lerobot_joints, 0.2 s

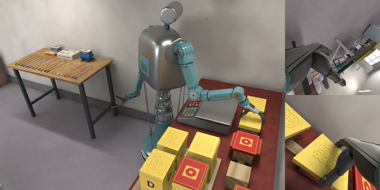R joints 5 19 53 94 10 -71 1, 310 -653 898, 1 -2 -100, 61 -79 2, 96, tips 16 -25 116, 21 115 118, 4 115 120. L joints -10 12 -123 28 112 -49 14, -379 236 740, -92 2 39, 39 1 92, 96, tips 15 12 123, 21 -106 124, 4 -106 125. Torso joints 400. Base. Camera -775 -1517 1933, 30 78 -54, 92 -40 -7
{"right_j1.pos": 4.8, "right_j2.pos": 19.1, "right_j3.pos": 53.2, "right_j4.pos": 94.0, "right_j5.pos": 10.3, "right_j6.pos": -71.3, "right_j7.pos": 1.0, "right_grip.pos": 100, "right_thumb_x.pos": 15.5, "right_thumb_y.pos": -24.6, "right_thumb_z.pos": 115.6, "right_index_x.pos": 21.4, "right_index_y.pos": 115.4, "right_index_z.pos": 118.1, "right_middle_x.pos": 4.4, "right_middle_y.pos": 115.2, "right_middle_z.pos": 119.7, "left_j1.pos": -9.7, "left_j2.pos": 12.1, "left_j3.pos": -122.8, "left_j4.pos": 27.6, "left_j5.pos": 112.1, "left_j6.pos": -48.9, "left_j7.pos": 14.1, "left_grip.pos": 100, "left_thumb_x.pos": 15.2, "left_thumb_y.pos": 12.0, "left_thumb_z.pos": 123.1, "left_index_x.pos": 21.2, "left_index_y.pos": -105.7, "left_index_z.pos": 124.2, "left_middle_x.pos": 4.1, "left_middle_y.pos": -106.2, "left_middle_z.pos": 125.3, "t1.pos": 400.0, "forward.pos": 0.0, "left.pos": 0.0, "turn_left.pos": 0.0}

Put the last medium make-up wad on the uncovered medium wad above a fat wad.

{"right_j1.pos": 4.8, "right_j2.pos": 19.3, "right_j3.pos": 53.3, "right_j4.pos": 94.5, "right_j5.pos": 10.4, "right_j6.pos": -72.4, "right_j7.pos": 1.1, "right_grip.pos": 100, "right_thumb_x.pos": 15.0, "right_thumb_y.pos": -19.3, "right_thumb_z.pos": 117.9, "right_index_x.pos": 20.8, "right_index_y.pos": 106.5, "right_index_z.pos": 121.6, "right_middle_x.pos": 4.4, "right_middle_y.pos": 110.9, "right_middle_z.pos": 121.4, "left_j1.pos": -9.7, "left_j2.pos": 12.1, "left_j3.pos": -122.8, "left_j4.pos": 27.7, "left_j5.pos": 112.1, "left_j6.pos": -48.9, "left_j7.pos": 14.1, "left_grip.pos": 100, "left_thumb_x.pos": 15.2, "left_thumb_y.pos": 12.0, "left_thumb_z.pos": 123.1, "left_index_x.pos": 21.2, "left_index_y.pos": -105.7, "left_index_z.pos": 124.2, "left_middle_x.pos": 4.1, "left_middle_y.pos": -106.2, "left_middle_z.pos": 125.3, "t1.pos": 399.9, "forward.pos": 0.0, "left.pos": 0.0, "turn_left.pos": 0.0}
